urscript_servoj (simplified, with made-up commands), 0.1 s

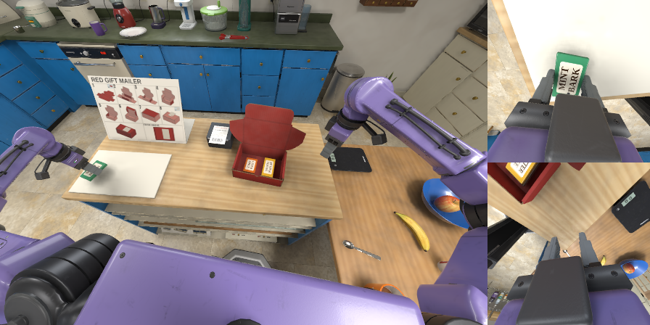R joints 87 49 103 99 -46 -125 38, 517 -216 215, 0 0 -100, 83 -56 0, 40. L joints 132 97 37 65 -59 -86 -17, 368 719 60, 12 -2 -99, -19 -98 0, 54. Torso joints 831. Base. Head 10 56. Camera 120 13 655, 55 10 -83, 17 -98 0
right: servoj([1.5165, 0.8628, 1.7948, 1.7327, -0.8110, -2.1884, 0.6578])
right: rq_move(147)
left: servoj([2.2977, 1.6877, 0.6474, 1.1349, -1.0361, -1.5044, -0.2896])
left: rq_move(108)
set_torso([0.831])
set_base([0.000, 0.000, 0.0000])
set_head([0.1746, 0.9761])

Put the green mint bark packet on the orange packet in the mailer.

right: servoj([1.5156, 0.8614, 1.7950, 1.7300, -0.8130, -2.1877, 0.6560])
left: servoj([2.2801, 1.7929, 0.7816, 1.4383, -1.1651, -1.6133, 0.0101])
left: rq_move(124)
set_base([0.000, 0.000, 0.0002])
